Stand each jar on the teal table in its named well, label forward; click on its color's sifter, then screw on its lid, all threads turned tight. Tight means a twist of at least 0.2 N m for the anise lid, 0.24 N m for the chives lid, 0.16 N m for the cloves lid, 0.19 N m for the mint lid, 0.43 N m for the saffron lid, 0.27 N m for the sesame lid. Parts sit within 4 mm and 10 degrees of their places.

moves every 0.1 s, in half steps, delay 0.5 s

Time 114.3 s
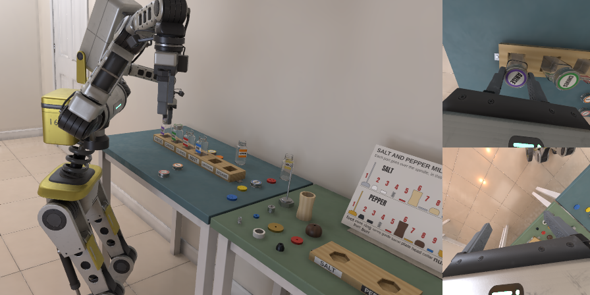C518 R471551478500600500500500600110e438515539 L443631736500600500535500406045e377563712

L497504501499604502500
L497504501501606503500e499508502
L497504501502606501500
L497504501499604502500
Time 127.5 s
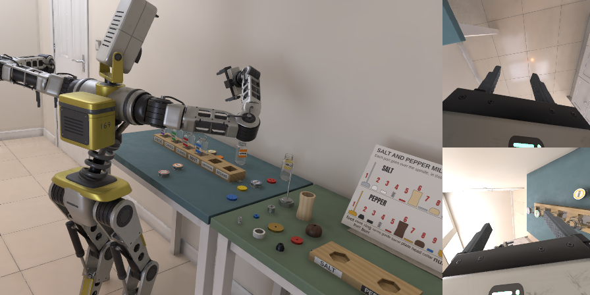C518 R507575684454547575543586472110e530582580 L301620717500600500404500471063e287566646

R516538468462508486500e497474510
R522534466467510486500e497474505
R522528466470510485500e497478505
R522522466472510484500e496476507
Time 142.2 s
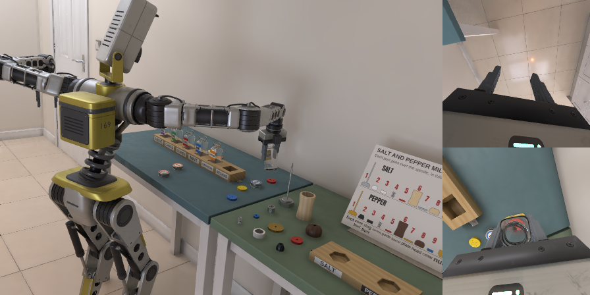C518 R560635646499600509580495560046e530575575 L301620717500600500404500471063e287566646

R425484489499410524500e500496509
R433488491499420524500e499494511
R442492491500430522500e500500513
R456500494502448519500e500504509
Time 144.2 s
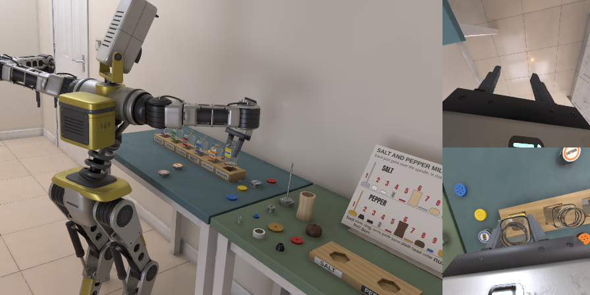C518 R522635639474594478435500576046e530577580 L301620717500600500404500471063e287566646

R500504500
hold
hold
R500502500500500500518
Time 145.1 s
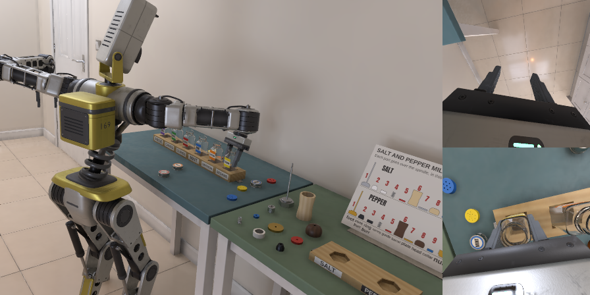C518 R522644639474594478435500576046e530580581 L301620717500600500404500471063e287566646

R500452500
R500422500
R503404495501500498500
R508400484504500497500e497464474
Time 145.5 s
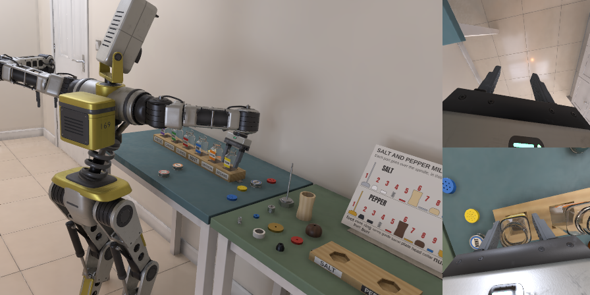C518 R522644639474594478435500576064e530580581 L301620717500600500404500471063e287566646

R518422460509500491500
R530458432513500482500
R541502413518500478500
R545540406521500477500
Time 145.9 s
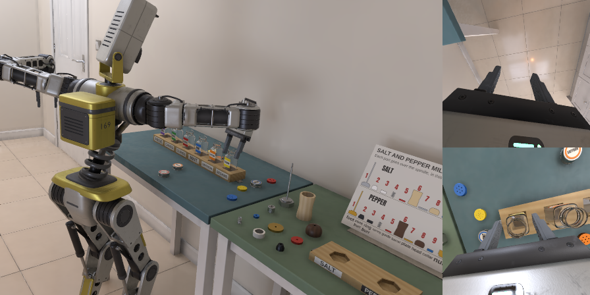C518 R522628639475594478435500576064e530575579 L301620717500600500404500471063e287566646

R540568417517500479500
R530592437513500484500
R521596459508500488500
R511584479
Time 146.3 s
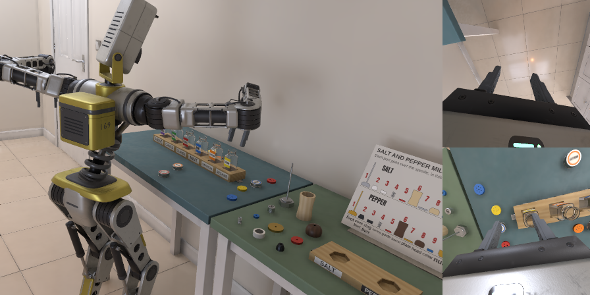C518 R529619625486598488436500577064e528574561 L301620717500600500404500471063e287567646

R504562491501500498500
R501540498
R500522500
R500510500
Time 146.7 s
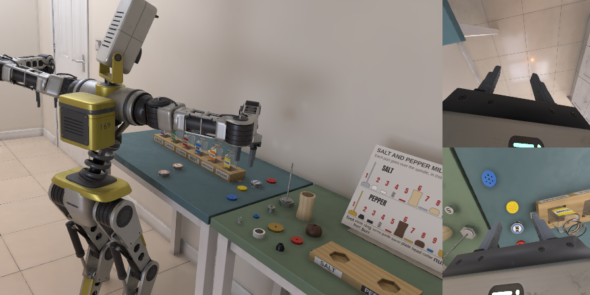C518 R536637611499600499436500577064e520580541 L301620717500600500404500471063e287567646

R500506500
hold
hold
hold
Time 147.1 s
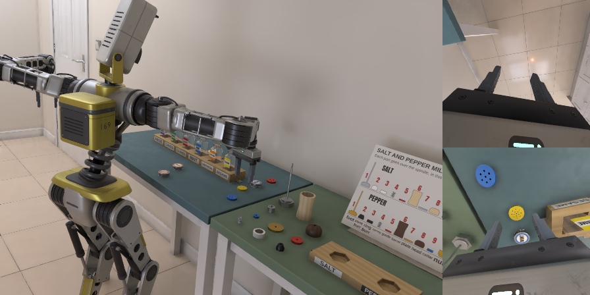C518 R536647610500600499436500576064e520581541 L301620717500600500404500471063e287567646

R500510500
R500520500
R498532499
R497540501
R499536502
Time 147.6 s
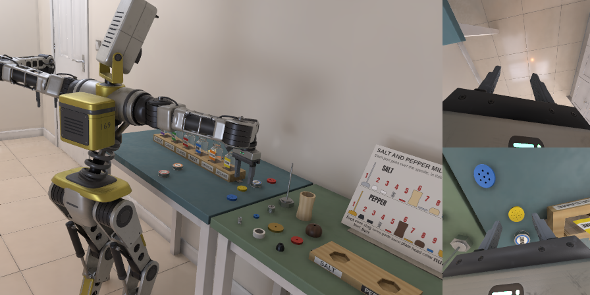C518 R536648610500600499436500577064e520581541 L301620717500600500404500471063e287567646

R500524500
R501512498
hold
hold
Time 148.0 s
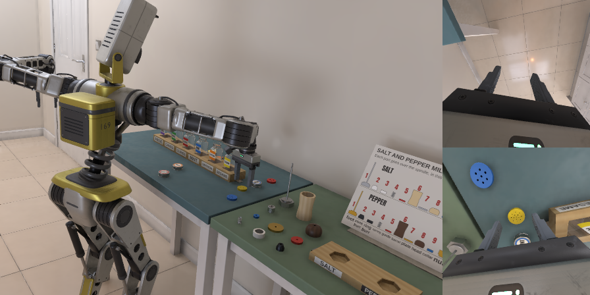C518 R536653610500600499436500577064e521581542 L301620717500600500404500471063e287567646

R500500500501500498464
hold
hold
hold
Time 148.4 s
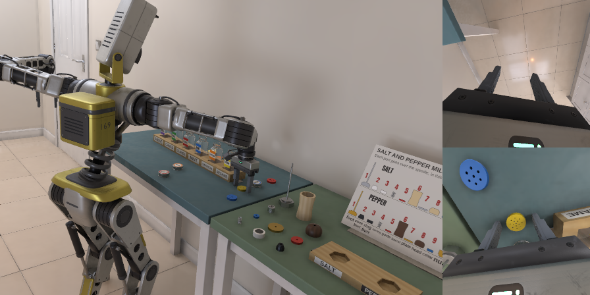C518 R536658610500600499436500577064e521581543 L301620717500600500404500471063e287567646

hold
hold
R499486502
R498470504
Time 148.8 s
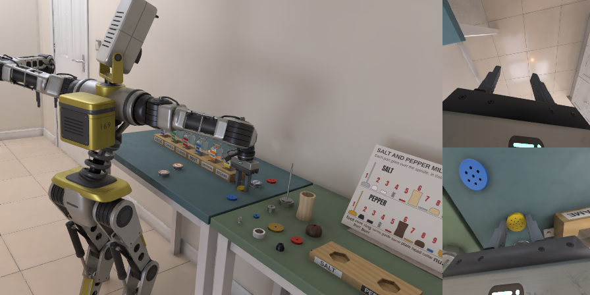C518 R536658610501600500436500577039e521581542 L301620717500600500404500471063e287567646

R495446511503500499500
R492424521504500497500
R487408536505500494500
R478402552507500490500
R473404563508500488500
R471414571511502488500e521480551
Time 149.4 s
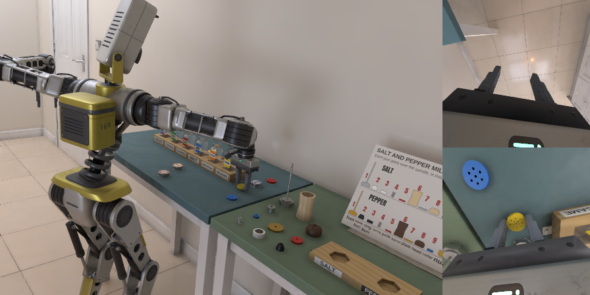C518 R536653610501600500436500577039e520581541 L301620717500600500404500471063e287567646

R468438578513502487500e522476558
R468464578513500487500e519476561
R473492563510500489500
R483508543506500492500
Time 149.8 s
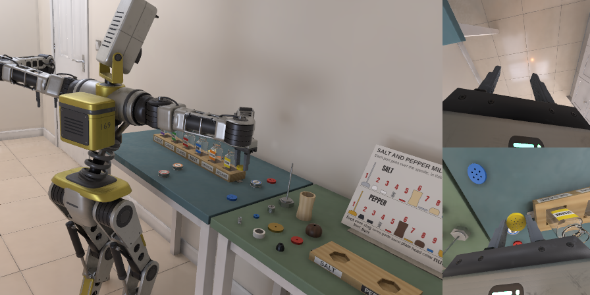C518 R532632619507600505436500577039e523579546 L301620717500600500404500471063e287567646

R491516522504500496500
R497514510
R498510504
hold
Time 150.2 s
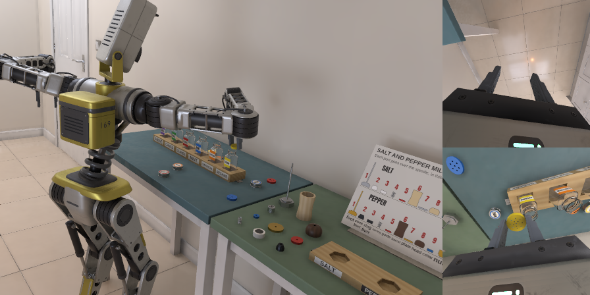C518 R525621636517598514436500577039e527574558 L301620717500600500404500471063e287566646

R500504500
hold
hold
hold
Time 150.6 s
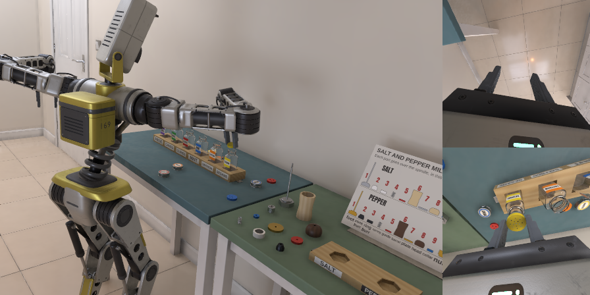C518 R523623640520597516437500577039e528574561 L301620717500600500404500471063e287566646

R497508496
R496514496
R499514497
R502510501
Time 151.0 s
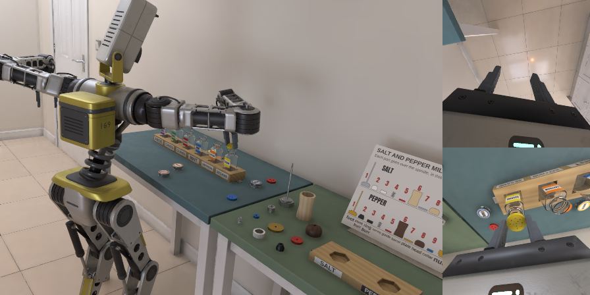C518 R523624641520597517437500577039e528575561 L301620717500600500404500471063e287566646

R506506505
R508502506499500502500
R506502505490500511500
R502504501483500521500
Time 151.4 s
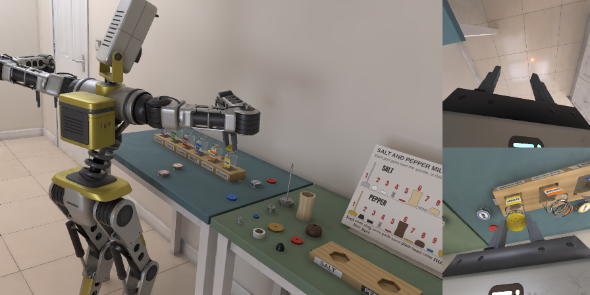C518 R523626640520597516436500577039e528575561 L301620717500600500404500471063e287566646

R500506500478500525500
R498506499479500523500
R496504498488500514500
R495502497
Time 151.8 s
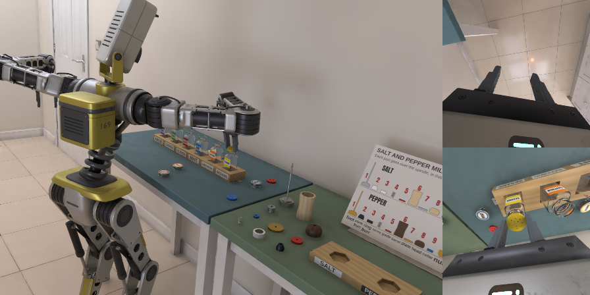C518 R524627641516598513437500577039e528575563 L301620717500600500404500471063e287566646

hold
hold
hold
R501508498
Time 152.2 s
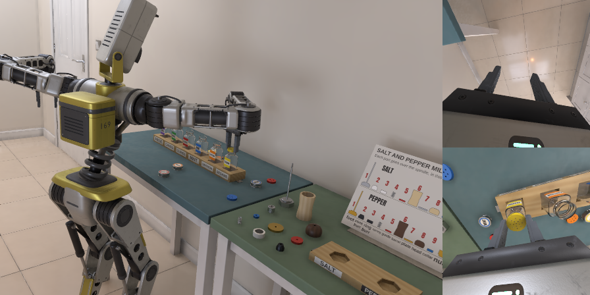C518 R524629641500600500437500577039e529575569 L301620717500600500404500471063e287566646

R501516498
R498522499499500502500
R498530499
R497534496
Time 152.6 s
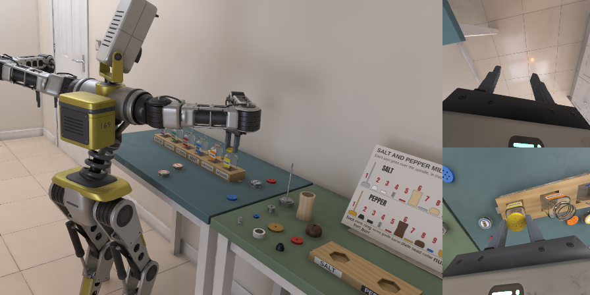C518 R523629641500600500437500577039e529575569 L301620717500600500404500471063e287566646

R496536496
R496536496
R497526496
R496506498
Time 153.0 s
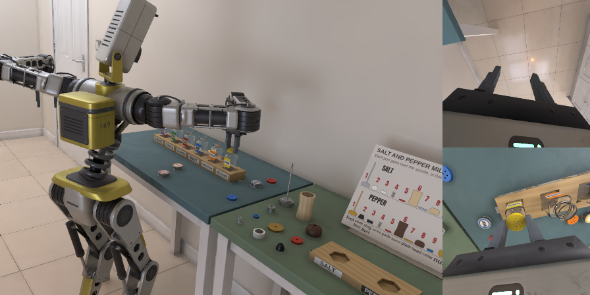C518 R524630641501600501437500578039e529575568 L301620717500600500404500471063e287566646

R496492498
R496480498
R498472499
R500480500
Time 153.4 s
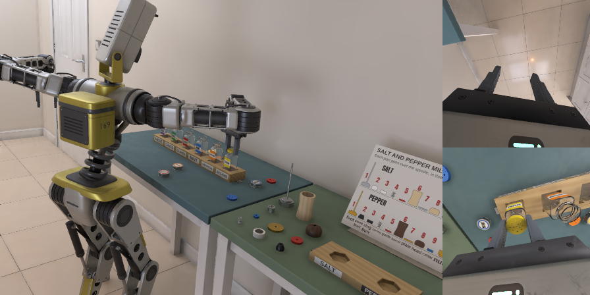C518 R524632641501600501437500577039e529576568 L301620717500600500404500471063e287566646

R500490500
hold
hold
hold
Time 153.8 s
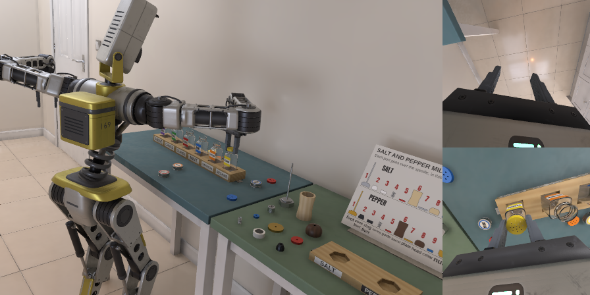C518 R523628640500600500437500577039e529575568 L301620717500600500404500471063e287566646

R500518500
R500534500
R500526500
R500510500500500500518
hold
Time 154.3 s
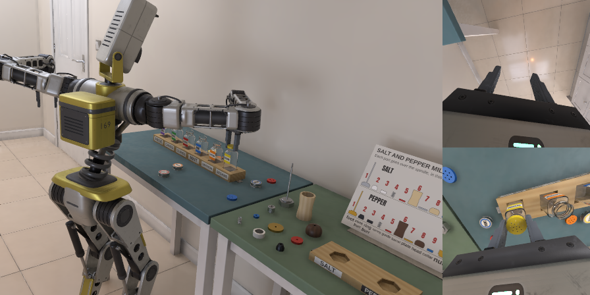C518 R523627640500600500437500577039e529575568 L301620717500600500404500471063e287566646

hold
hold
R500498500
R500486500e499490502
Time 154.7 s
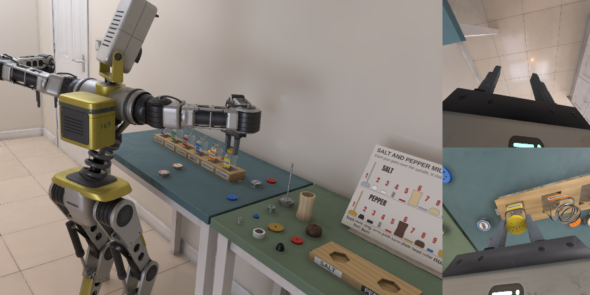C518 R523632640500600500437500577039e529576568 L301620717500600500404500471063e287566646

R502472496e498484495
R501456480
R500448460
R501468431
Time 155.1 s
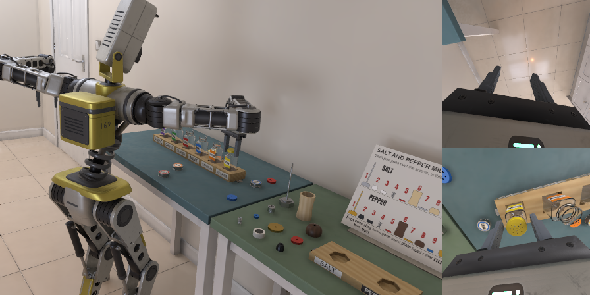C518 R523632640500600500437500577057e529576568 L301620717500600500404500471063e287566646

R503498405500498500509
R505526393
R505544393
R504554394
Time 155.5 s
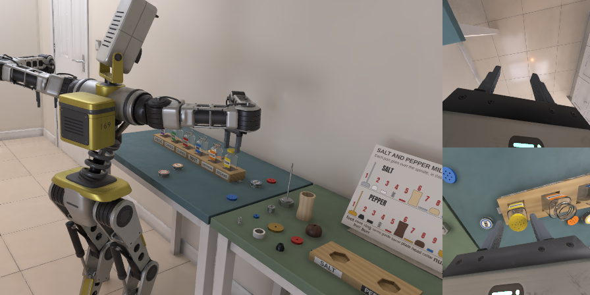C518 R523625637500600500437500577057e528573564 L301620717500600500404500471063e287566646

R502556398
R503558405
R505556415e432516430
R502548438e452512458
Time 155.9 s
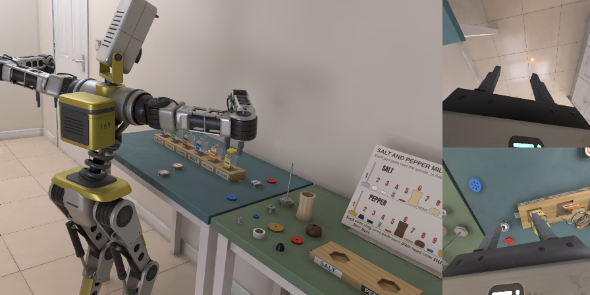C518 R524626617500600501436499577066e521579541 L301620717500600500404500471063e287566646

R501540462e471502477
R501528480e486500488
R500516491e495502497
R501510498
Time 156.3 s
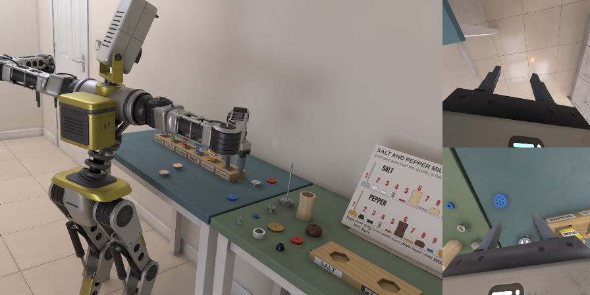C518 R525639595500600500436500577066e506584523 L301620717500600500404500471063e287566646

R500506500
hold
R500502500
hold
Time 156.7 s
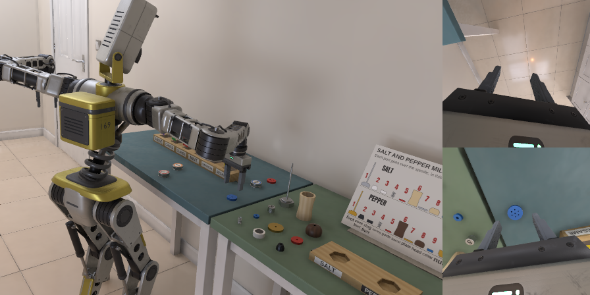C518 R525646587500600500436500577066e501584519 L301620717500600500404500471063e287566646

hold
hold
R500510500
R500520500
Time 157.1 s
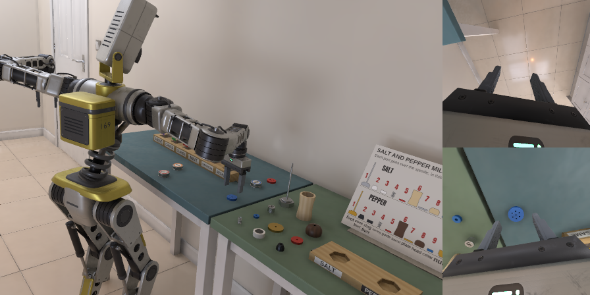C518 R525647587500600500436500577066e501584519 L301620717500600500404500471063e287566646

R500532500
R500540500
R501534498
R501524498
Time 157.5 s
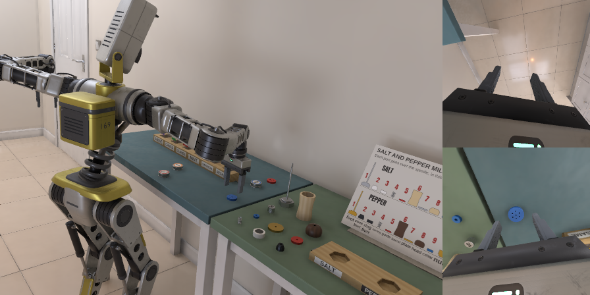C518 R525649587500600500436500577066e501584519 L301620717500600500404500471063e287566646

R500512500
hold
R500500500
R500500500500498500463
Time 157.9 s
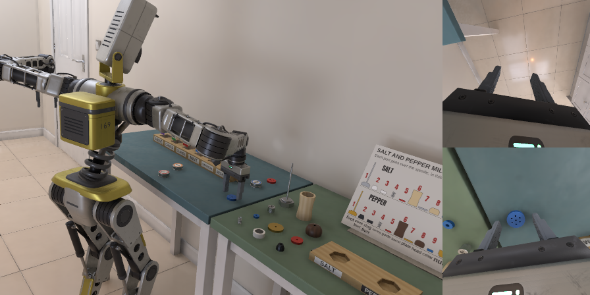C518 R525656587500600500436500577066e503583520 L301620717500600500404500471063e287566646

hold
hold
hold
hold
hold
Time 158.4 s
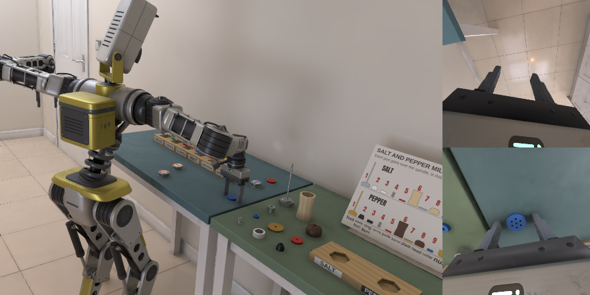C518 R525658587500600500436500577066e503583521 L301620717500600500404500471063e287566646

R498486504
R495470513e499506497
R487454538502502496500e515508514
R476446566503500495500
R466444590503500495500
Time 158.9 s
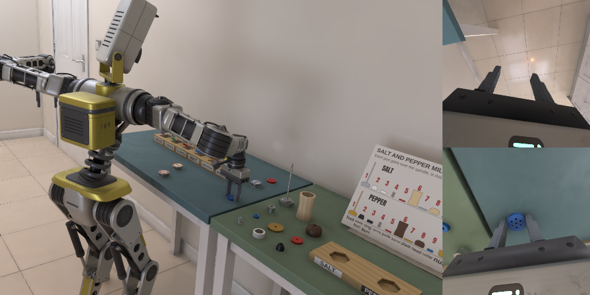C518 R525658587500600500435500576038e503583521 L301620717500600500404500471063e287566646

R461446604505500494500
R460448610507500495500
R459448609507500495500
R460448610505502494500
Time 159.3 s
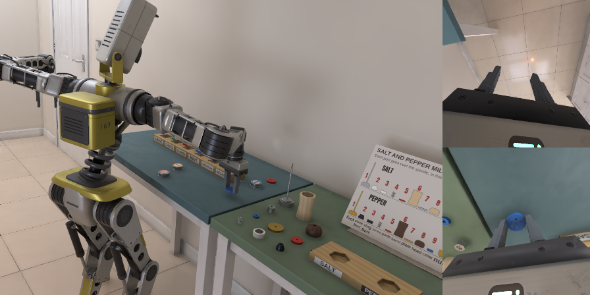C518 R522648595502600501436500576038e507584524 L301620717500600500404500471063e287566646

R460448610505502494500e544460627
R458452611508500493500e529454624
R458456611508500493500
R459460614505500494500
